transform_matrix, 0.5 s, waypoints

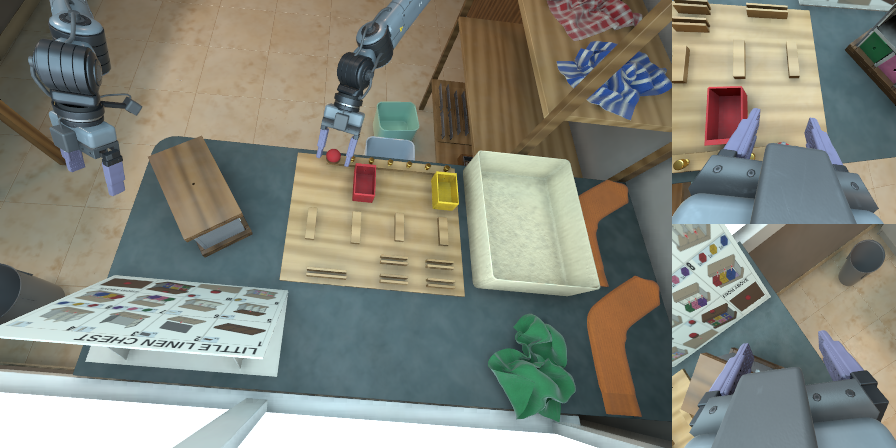R 385 -375 219, 36 -31 -88, -65 -76 0, 94. L 333 127 97, 56 -31 -76, -48 -88 0, 66. Base. Camera 792 -10 796, -36 14 -92, 20 98 7
right matrix: 0.667 -0.650 0.363 0.385 -0.573 -0.760 -0.308 -0.375 0.477 -0.002 -0.879 0.219; gripper: 0.094
left matrix: 0.671 -0.480 0.565 0.333 -0.363 -0.878 -0.313 0.127 0.646 0.005 -0.763 0.097; gripper: 0.066
base: 0.000 0.000 0.000

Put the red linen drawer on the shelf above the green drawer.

right matrix: 0.667 -0.651 0.363 0.385 -0.573 -0.759 -0.309 -0.375 0.477 -0.002 -0.879 0.219
left matrix: 0.731 -0.277 0.624 0.344 -0.210 -0.961 -0.180 0.216 0.649 0.001 -0.761 0.081
